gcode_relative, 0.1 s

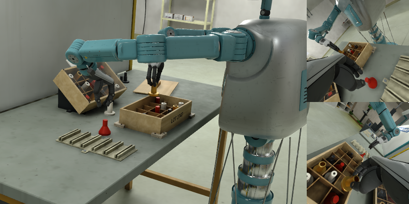R 470 122 145, 1 0 -100, -15 99 0, 16, tips 15 30 124, 24 60 125, 7 62 125. L 439 470 132, 0 0 -100, 17 99 0, 15, tips 15 -31 125, 23 -62 125, 7 -62 125. Base. Camera -604 1565 628, 57 -76 -30, -78 -61 8

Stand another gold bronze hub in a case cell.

T1 G91 G1 X-0.5 Y2.0 Z-0.4 A-0.1 B0.1 C0.1 S1.0
T2 G91 G1 X0.0 Y0.0 Z0.0 A0.0 B0.0 C0.0 S15.8
